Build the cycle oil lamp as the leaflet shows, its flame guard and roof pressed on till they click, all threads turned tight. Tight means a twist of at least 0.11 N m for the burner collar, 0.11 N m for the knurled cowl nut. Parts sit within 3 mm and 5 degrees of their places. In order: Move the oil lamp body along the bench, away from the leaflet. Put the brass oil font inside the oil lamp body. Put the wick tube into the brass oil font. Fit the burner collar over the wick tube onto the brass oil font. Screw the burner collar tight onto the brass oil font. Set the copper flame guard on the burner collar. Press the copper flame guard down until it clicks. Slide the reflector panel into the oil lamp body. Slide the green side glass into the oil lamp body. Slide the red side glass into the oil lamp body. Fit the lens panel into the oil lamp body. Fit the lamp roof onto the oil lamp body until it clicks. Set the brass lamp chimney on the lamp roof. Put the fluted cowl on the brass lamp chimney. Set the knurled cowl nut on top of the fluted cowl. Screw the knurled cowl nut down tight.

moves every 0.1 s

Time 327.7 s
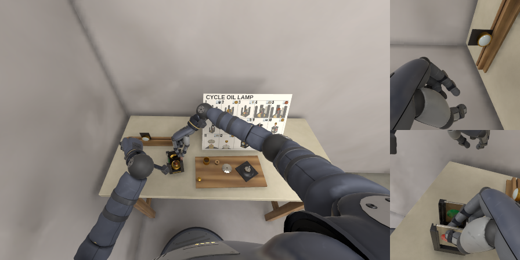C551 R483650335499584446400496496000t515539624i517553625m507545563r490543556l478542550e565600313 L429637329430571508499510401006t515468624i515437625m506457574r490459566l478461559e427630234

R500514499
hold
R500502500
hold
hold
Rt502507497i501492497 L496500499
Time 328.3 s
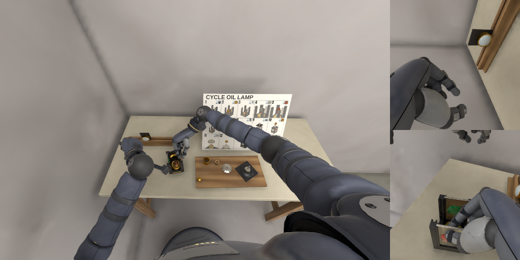C551 R483652336499584446400496496000t515539624i517553625m507545563r490543556l478542550e564601312 L429637329430571508499510401006t515468624i515437625m506457574r490459566l478461559e427630235

R500500500t501503499i500497499 L490499498
R500494500t500499500i500501500 L482498496
R499487501 L475499494
R494480505500506500500t500498500i500502500e507493505 L471500493
R488478509500513500500t501497500i500503500e509493504 L472500493
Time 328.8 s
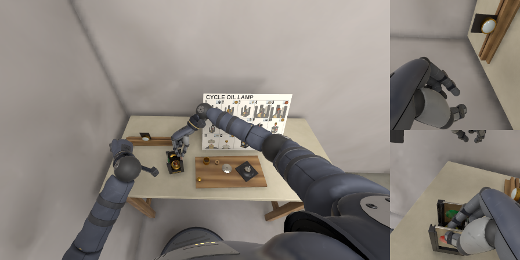C551 R482647336497584446400496500000t515536624i517555625m507545563r490543556l478542550e566599313 L418636326430571508499510401006t515468624i515437625m506457574r490459566l478461559e419629230

R481484515499520501500t500494500i499508500m500500502r500499502l500499501 L480501495
R475491519499526502500t500494500i499507500m500497504r500496504l501498505 L488501497
R473496520500528502500t500496500i499505500m500499504r500499505l500498504 L494500499
R474497521501529502500t500499500m500499507r500499503l501499505
R474498521501529502500r500501504l501499504
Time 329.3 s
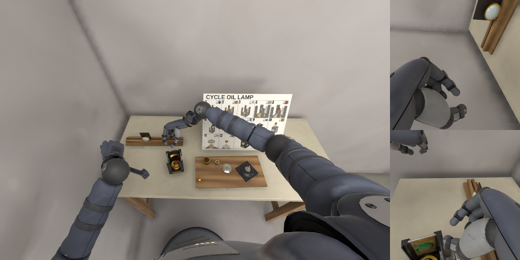C551 R468642347471583453411494545008t515530624i516563626m507544568r490541561l478540555e568601312 L412636325431571508499510401006t515468624i515437625m506457574r490459566l478461559e415628227

R473500520500529501500m499501504l501499504
R472501519500529501500m499500502r500500503l500500502
R471501519501528502500m500500502l500500501
R471501518502528502500m500500502r500500502l500500501
R471501518501529501500m500500502r500499501
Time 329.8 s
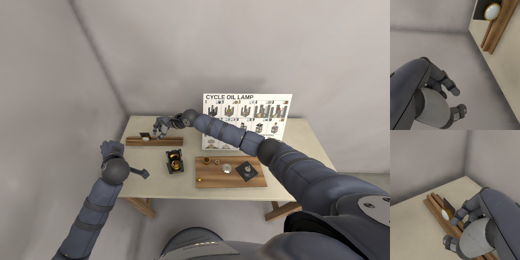C551 R452642358449582475447492584008t515530624i516563626m506544573r490541565l479539559e560604310 L412636325430571508499510401006t515468624i515437625m506457574r490459566l478461559e415628227

R471502519501530501500r500499501
R472505519502529501500
R474507517502526500500
R477507514501523500500e457503487
R484509509501516500500e471497495
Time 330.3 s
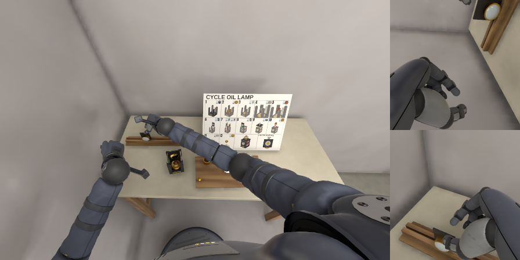C551 R437644369442581504494490599008t515530624i516563626m506543574r490540566l479539560e537611302 L412636325430571508499510401006t515468624i515437625m506457574r490459566l478461559e416628227

R492510505501508500500e485496498
R498507502e494498499 L501500500
hold
hold
hold
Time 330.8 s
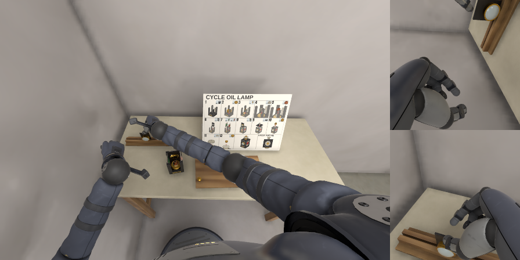C551 R435647371442581509501490599008t515530624i516563626m506543574r490540566l479539560e533610301 L412637325430571508499510401006t515468624i515437625m506457574r490459566l478461559e415628227

R498505500
R496511500500500499500e496497503
R496514500e497494506
R497514501e498494505
R499513500e498496503
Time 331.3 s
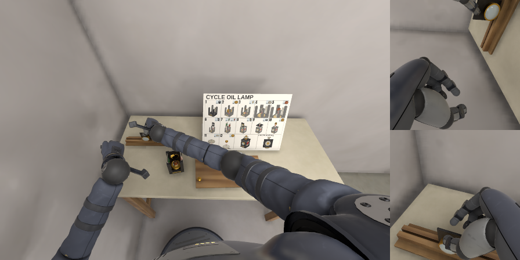C551 R433652371443582509501490599008t515530624i516563626m506543574r490540566l479539560e531608303 L412636325430571508499510401006t515468624i515437625m506457574r490459566l478461559e415628227

R500511500t500504500i500496500e499498502
R500506500t500505500i500495500e500499501
Rt500505500i500495500e500499500
Rt500505500i501494500
Rt500505500i501494500
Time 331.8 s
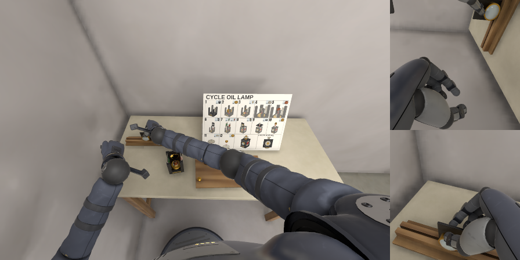C551 R433655371443582509501490599000t516536625i516557626m506543574r490540566l479539560e531607303 L412636325430571508499510401006t515468624i515437625m506457574r490459566l478461559e415628227

Rt499500500i500496500
Rt500505498i501495498m500500499l500500499
Rt500510496i501491496m500500497r500500497l501500497
R500499500t500508497i501494497
R500494500t500506498i501496498m500500497r500500497l501500497e504496505
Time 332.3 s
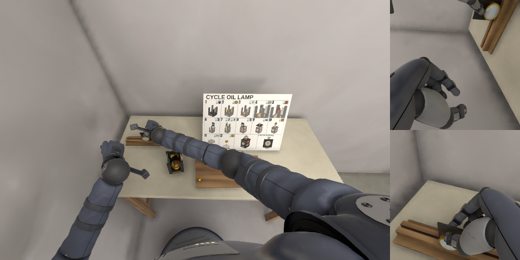C551 R433655371443582509501490599000t515535624i516555625m506543572r490540564l479539557e531607303 L412636325430571508499510401006t515468624i515437625m506457574r490459566l478461559e415628227

R500486500m500500497r500500497l500500498e507492510
R500478500i501495498m500500497l500501498e508491511
R502473499t500508498i500494498m500500497r500501498l500501498
R504472491503499498500t501508498i501494498m500500497r500501498l500501498
R508474482505497496500t501507498i501493498m500500497r500501497l500501498
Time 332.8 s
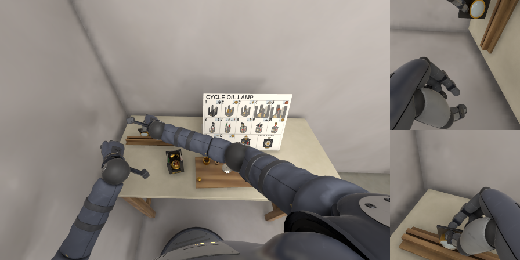C551 R434644369444582510500488599000t515538624i517553625m506544567r490541560l479540554e536604308 L412636325431571508499510401006t515468624i515437625m506457574r490459566l478461559e415628227

R513474471507496495500t501508497i501492497m500500497l500501498
R519474465507495493500t501509497i501491497m500500497r500501498l500501498e529503503
R527475467503494492500m500501498e533497507
R534476472498493492500m500501498r499501499e534495507
R539479477494494493500r499501499e535496504
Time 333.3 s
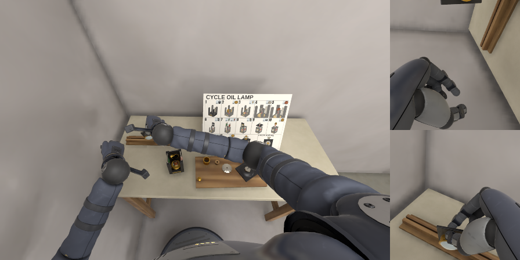C551 R447630353454588511488481598000t515538624i517552625m506545563r490542557l478541551e552605310 L412636325431571508499510401006t515468624i515437625m506457574r490459566l478461559e415628227

R541481480492494494500
R542485477491495499500
R542490473492496505500
R541498468493497511500
R538504465495499516500e559508467
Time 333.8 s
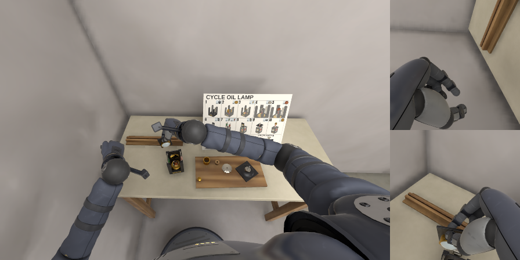C551 R470623338450586495480494598000t515538624i517552625m506545563r490542556l478542551e577605305 L412637325431571508499510401006t515468624i515437625m506457574r490459566l478461559e415628227

R532508468496500517500
R524510474497500515500
R514512484498500509500
R505512493
R500508499t501507498i501493497r500501499
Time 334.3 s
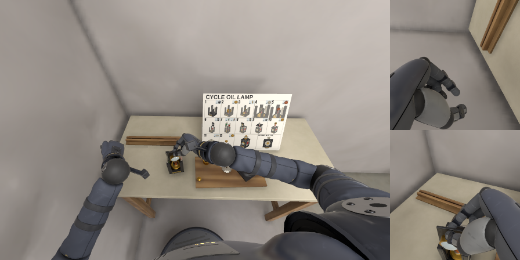C551 R480628326433573492482494598000t515538624i517552625m506545563r490542556l478542551e595608290 L412636325430571508499510401006t515468624i515437625m506457574r490459566l478461559e415628227

R500503500500500500500t501504499i501496498r500501500
Rt501503499i501497499m500500502r500500501l500500501
Rm500499503r500499502
Ri500497499r500499502l501499502
hold
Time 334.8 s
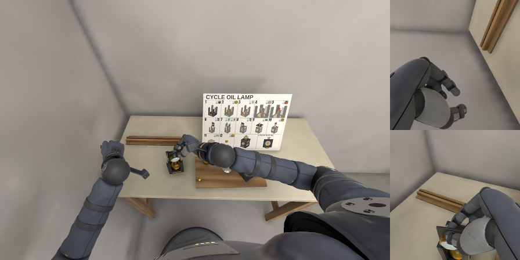C551 R480629326433573492482494598000t515537624i517553625m506544565r490542558l478541553e596608289 L412636325430571508499510401006t515468624i515437625m506457574r490459566l478461559e415628227

R499501501498501500500
R500501501496504500500
R500502500494507499500
R499503500493508499500
R499505500494507499500
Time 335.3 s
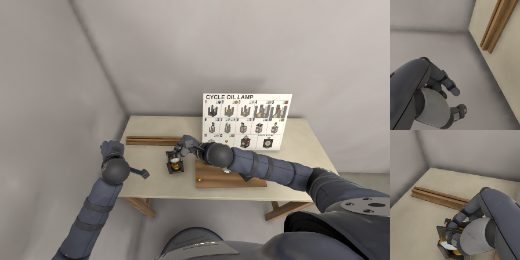C551 R480630326432573492491503600000t515537624i516553625m506544566r490542559l479541553e593611289 L412636325430571508499510401006t515468624i515437625m506457574r490459566l478461559e415628227

R500507500496504499500
R501507501498502498500
R501506501500501497500
R499504500501500496500
R496504499501500494500
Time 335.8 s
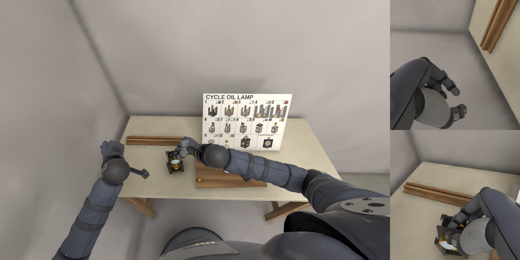C551 R480634327436576492495506600000t515537624i516553625m506544566r490542559l479541553e590612289 L412636325430571508499510401006t515468624i515437625m506457574r490459566l478461559e415628227

R495504499501500495500
R497502499501500497500
hold
hold
hold
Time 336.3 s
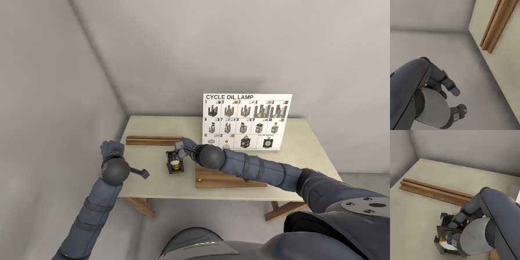C551 R479635326440579493496505600000t515537624i516553625m506544566r490542559l479541553e587613290 L412636325430571508499510401006t515468624i515437625m506457574r490459566l478461559e415628227

R498503499501499497500
R496508499501499495500
R496516499501499495500e494502502
R497524499e497503498
R499527500501500499500e499505493
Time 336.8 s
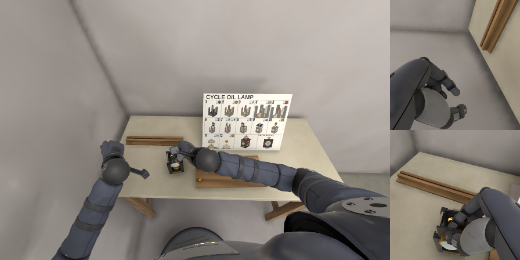C551 R478642326445583494494504600000t515537624i516553625m506544566r490542559l479541553e585614290 L412636325431571508499510401006t515468624i515437625m506457574r490459566l478461559e415628227

R500527500
R500521499
R500514499
R501507500
hold
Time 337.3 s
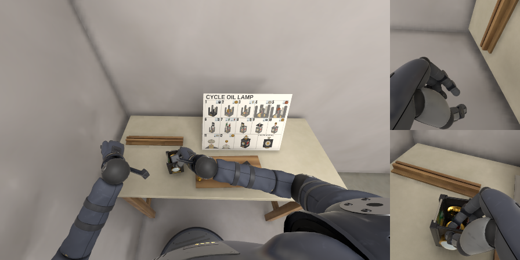C551 R478652326445583494494503600000t515537624i516553625m506544566r490542559l479541553e585617286 L412636325430571508499510401006t515468624i515437625m506457574r490459566l478461559e415628227

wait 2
R500500500t500502500i500498500
Rt501500500i500499500
Rt500498500i500501500
Rt500497500i500503500
Rt500496500i500505500
Rt500496500i499504500
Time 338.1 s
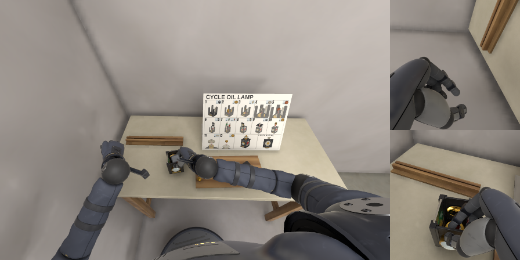C551 R478652326445583494495503600001t515534624i517556625m506544566r490542559l479541553e585616286 L412636325430571508499510401006t515468624i515437625m506457574r490459566l478461559e415628227

L500500500
Rt500499500i499503500m500500502r500499501l500500501
Ri499504500r500499504l500499503
Rm500500502r500499505l500499504
R500497500m500500502r500499504l501499504
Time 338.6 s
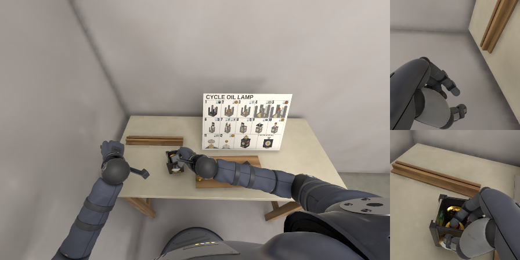C551 R478652326445583494495503600006t515532624i516561625m506544568r490541562l478540556e585616286 L412636325430571508499510401006t515468624i515437625m506457574r490459566l478461559e415628227

R500491499m500500502r500500502
R502483501501500498500t500491500i500509500m500500502r500500502l500500502
R507475503503499495500t500488500i500513500m500500502l500500501
R516472506506499490500m500500502e505487516
R526475510511499484500m500500502e508483518
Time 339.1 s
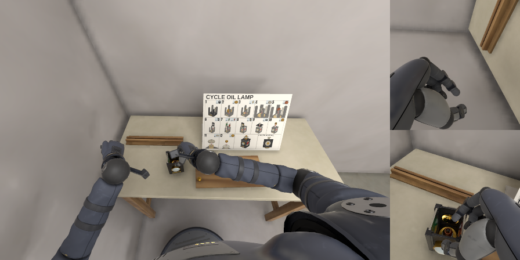C551 R482642328452588498494499600022t515521624i515573625m507544571r490540566l478539559e586613291 L412636325430571508499510401006t515468624i515437625m506457574r490459566l478461559e415628227

R535481512513498478500t500498500m500500503
R541487511512498475500
R543493509511499474500
R544499506509500474500e512485508
R545503503507500474500e512486506
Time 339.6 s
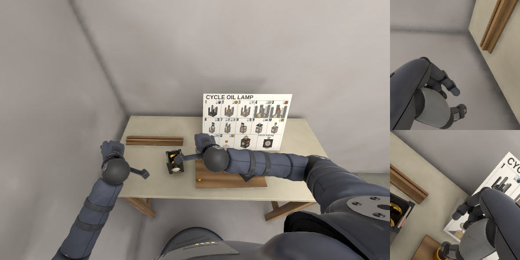C551 R505636334495598518486481597025t515520624i515574625m507544574r490540566l479539559e592604297 L412637325430571508499510401006t515468624i515437625m506457574r490459566l478461559e415628227

R546505502505500474500e512489502
R545508499503501474500e511491501
R544511496502502475500e510492500
R544513494501502475500
R544515492499502475500
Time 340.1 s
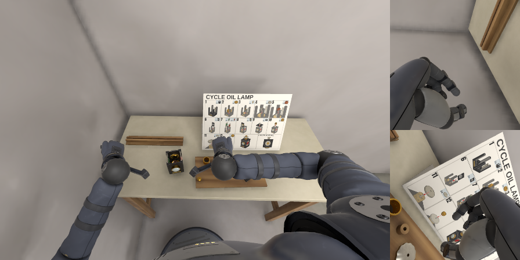C551 R532640333542588524479484596025t515520624i515575625m507544574r490540566l479539559e599599297 L412636325430571508499510401006t515468624i515437625m506457574r490459566l478461559e415628227

R542518490497502476500
R541521488496503477500
R537521488497503480500
R531519489497503483500e502501496
R522516492497502487500e500501498
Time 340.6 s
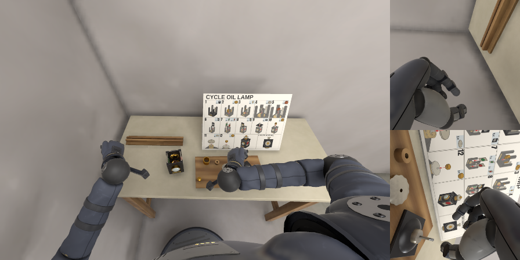C551 R555650327574565517480498598025t515520624i515575625m507544574r490540566l479539559e602599294 L412636325430571508499510401006t515468624i515437625m506457574r490459566l478461559e415628227

R512514497499501494500e500502498
R505510499500501498500
hold
hold
hold
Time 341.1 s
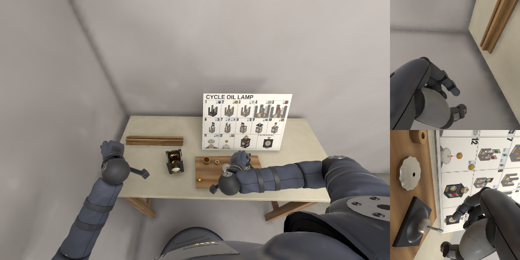C551 R559654326578560515481500598025t515520624i515575625m507544574r490540566l479539559e602600293 L412636325430571508499510401006t515468624i515437625m506457574r490459566l478461559e415628227

R501504500
R503509500
R505516500
R506520501
R505519501
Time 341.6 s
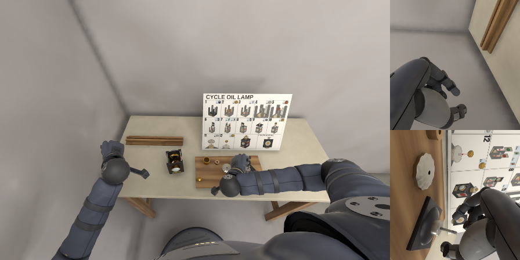C551 R561662326578560515481500598025t515520624i515575625m507544574r490540566l479539559e602601292 L412636325430571508499510401006t515468624i515437625m506457574r490459566l478461559e415628227

R503515500
R501512500
R500509500t500504500i499497500
Rt500505500i499496500
Ri500496500
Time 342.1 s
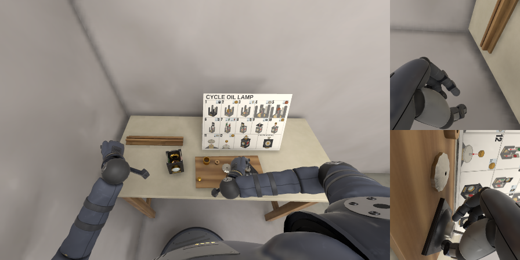C551 R561667326578560515481500598020t515523624i515572625m507544574r490540566l479539559e602603290 L412636325430571508499510401006t515468624i515437625m506457574r490459566l478461559e415628227

Rt500504500i500496500
R500500500t500503500i500496500
Rt500503500i500496500
Rt500503500i500496500
Rt500504500i500496500
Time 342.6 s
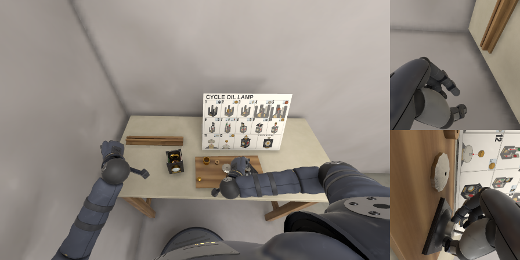C551 R561667326578560515481500598012t515528624i515566625m507544574r490540566l479539559e602603290 L412636325430571508499510401006t515468624i515437625m506457574r490459566l478461559e415628227

Rt500504500i500496500
Rt500502499
Rt501508498i502491498m500500498r500500499l500500499
Rt502515496i503485495m500500497r500500497l501500497
R500499500t502516495i503484494m500500497
R500493500t501518495i502483495m500500497r500500497l501501497
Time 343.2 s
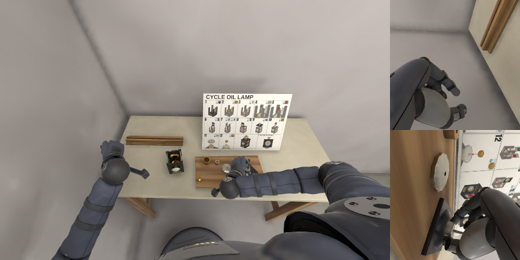C551 R561666326578560515481500598010t515529624i516564625m507544571r490540563l479539557e602603290 L412636325430571508499510401006t515468624i515437625m506457574r490459566l478461559e415628227

R498486500500499500500i502484495m500500497r500500497
R491478500500496500500t501517495m500500497l500500498e502492507
R483471500500493500500m500500497r500500497l500500498
R474465501500490500500
R467462501500487500500m500500497r500501497l500501498
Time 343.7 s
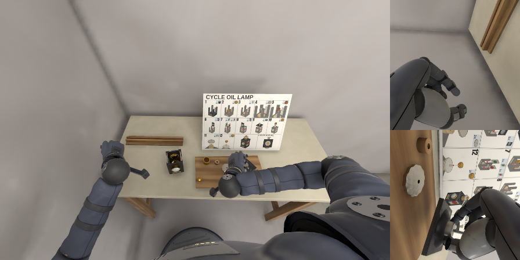C551 R554653327576561523471500596010t515529624i515564625m507544567r490540559l479540554e601600294 L412636325430571508499510401006t515468624i515437625m506457574r490459566l478461559e415628227

R462463501500484500500
R458468501500483499500m500500497l500501498e482497519
R455476501500482499500t502517495m500501498r500501499e478499520
R453484502500481500500e477501517
R452491502500480500500e477502514
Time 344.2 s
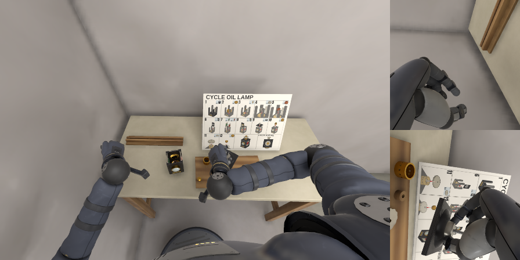C551 R530638328565560547441500581010t515529624i515564625m507545563r490542557l478541551e591599303 L412637325430571508499510401006t515468624i515437625m506457574r490459566l478461559e415628227

R452496502500480500500r499501499l500501500e478501513
R453499502500480501500e479500512
R453500502500480501500e480498512
R453500502500480500500e480497511
R453501502500480500500e481496511
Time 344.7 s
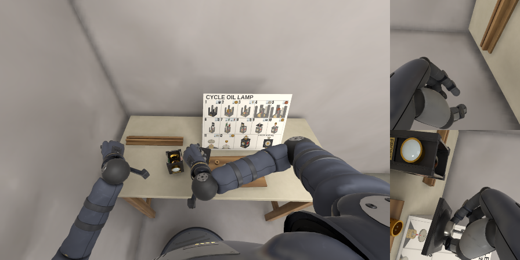C551 R503637330542560568415500553010t515529624i515564625m507545563r490543556l478542551e579599310 L412636325430571508499510401006t515468624i515437625m506457574r490459566l478461559e415628227

R454502503500480501500e482495511
R455502503500480501500e482494510
R458504502499482501500e483494509
R464506502499485500500
R478509502500490500500
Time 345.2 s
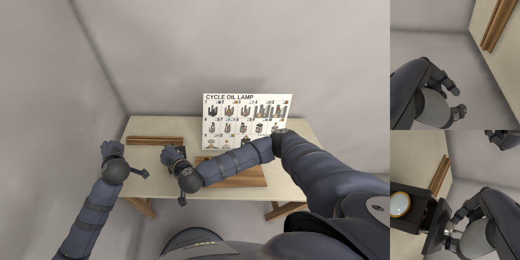C551 R478639332517560578402501521010t515529624i515564625m507545563r490543556l478542551e568596315 L412636325430571508499510401006t515468624i515437625m506457574r490459566l478461559e415628227

R491511501500495501500
R498508500
R501503500
hold
hold
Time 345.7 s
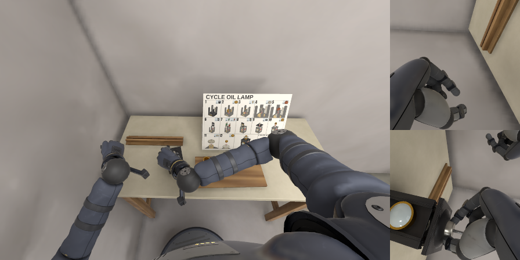C551 R475642332513560579401500517010t515529624i515564625m507545563r490543556l478542551e568597315 L412636325430571508499510401006t515468624i515437625m506457574r490459566l478461559e415628227

R500502501499502500500
R501505501499503500500
R501507501
R501506500
R500504499
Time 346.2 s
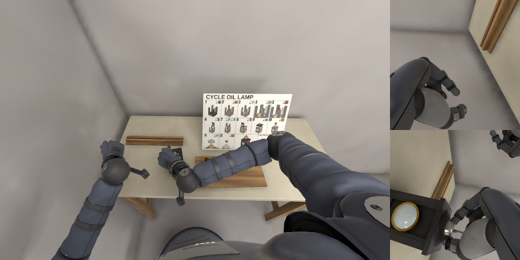C551 R476645332515561578402500519010t515529624i515564625m507545563r490543556l478542551e568598314 L412636325430571508499510401006t515468624i515437625m506457574r490459566l478461559e415628227

hold
hold
Rt502520493i503481493
Rt503526490i504475490
R500503500t503527490i504474489
R500505500t503528490i505473489
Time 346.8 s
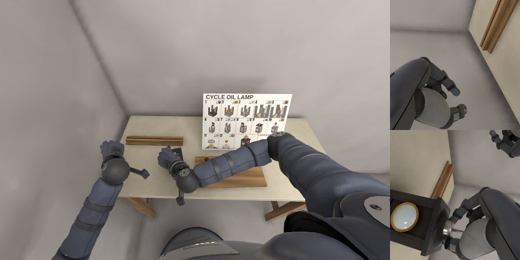C551 R475644333515560579402498520010t519529624i521564626m507545563r490543556l478542551e567599314 L412636325430571508499510401006t515468624i515437625m506457574r490459566l478461559e415628227

R501510498
R501516497t499529489
R501513500t504528489
R501513500t504528489
hold
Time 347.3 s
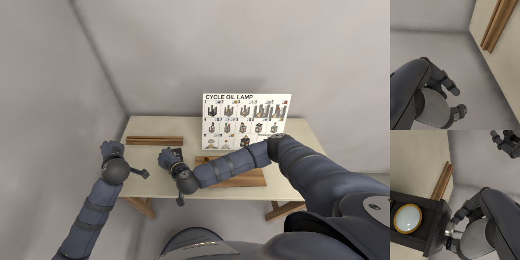C551 R475646333514559579402498519010t514529624i515563625m507545563r490543556l478542551e567600314 L412636325430571508499511401006t515468624i515437625m506457574r490459566l478461559e415628228

hold
R501513501
hold
L499500503
R501510501 L498495505
R501506501e499496503 L498488507
R501503501 L497475512
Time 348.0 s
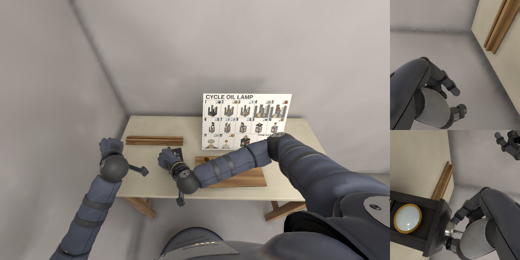C551 R475645333514560579402498519010t514529624i515563625m507545563r490543556l478542551e567599314 L412632327430571508499510401006t515468624i515437625m506457574r490459566l478461559e415627229

R501500501t503522493i504479493 L496464515
Rt501507498i501493498 L496456518
R500499500t499499500i500501500 L496453519e497488543
R500495500t499498500i500502500 L496455519
R500488500t499497500i500502500 L496460518
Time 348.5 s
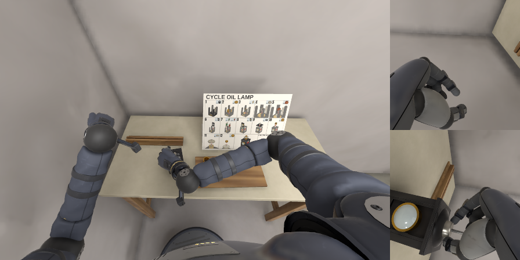C551 R476644332515561578402500519013t514528624i516566625m507545563r490543556l478542551e567598314 L410608336431571508499510401006t515468624i515437625m506457574r490459566l478461559e414623249

R501477500t499496500i500503500 L497471513
R502469500500501500500t500496500i499504500m500499505r500500503l501498503 L498482507
R510466501500504500500t501490500i500510500m500499506r500499504l500499503e504486508 L499492503
R520467502500507500500m499500506r500498507l500499504e509486507
R531473503500511500500m499500506r500499504e516490502
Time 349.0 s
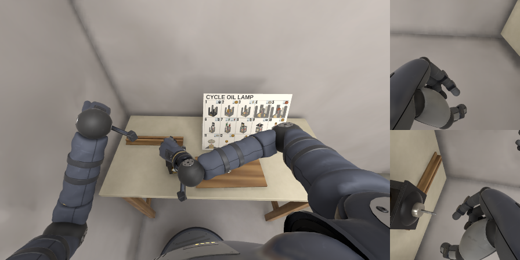C551 R482627333521561577404499526028t515517624i515576625m506544570r490541562l478541555e570592318 L409601340431572508499510401006t515468624i515437625m506457574r490459566l478461559e415619258

R540482503500514499500i500502500m500499505r500501503e520496497
R545495504500515499500r500500502l501500502e524499493
R544509504501515500500r500500502e525503489
R534526503501512500500e520509487
R524540501500508499500r500499501l500500501e513513486 L500500500
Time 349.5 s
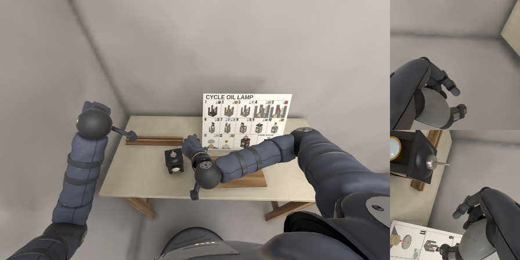C551 R504632335539561569413500549029t515516624i515577625m507543574r490541565l478540557e582592313 L409601339430571508499510401006t515468624i515437625m506457574r490459566l478461559e414619258

R517547501500506499500r500499501e508515486
R513548501500505500500e505515486
R512544500500504500500r500500501l500499501e503514487
R510539500500503500500e501512490
R507528501
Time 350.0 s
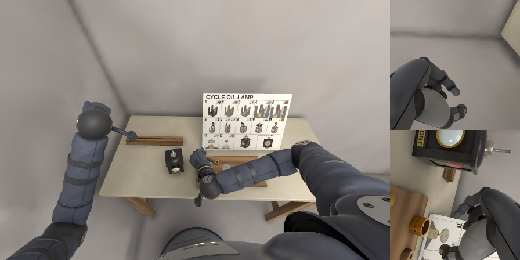C551 R511655335545560566417500556029t515516624i515577625m507543574r490540566l478539559e585600306 L409601340430571508499510401006t515468624i515437625m506457574r490459566l478461559e414619258

R503517502500501500500l501500501
R501508501
hold
hold
R502505503
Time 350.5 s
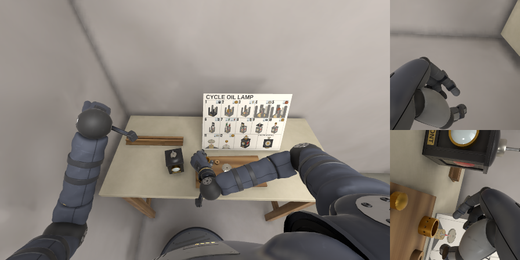C551 R512659335545560565418500557029t515516624i515577625m507543574r490540566l479539560e585601305 L409601340430571508499510401006t515468624i515437625m506457574r490459566l478461559e415619258

R504512505
R504516505500499500500
R503517504
R502516502
R500513500
